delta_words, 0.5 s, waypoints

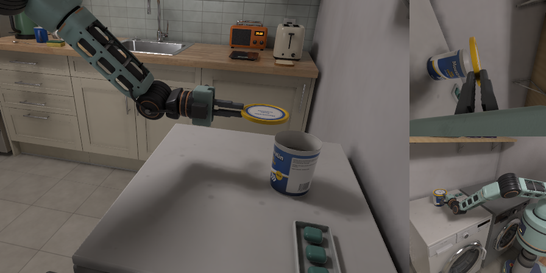R 110 246 642, 97 0 -22, 0 -100 0, 8. Camera 415, 2 44 90, 100 -4 0

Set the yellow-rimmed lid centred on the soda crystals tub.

R right 56 down 2 near 44 tipaway 0 close 8
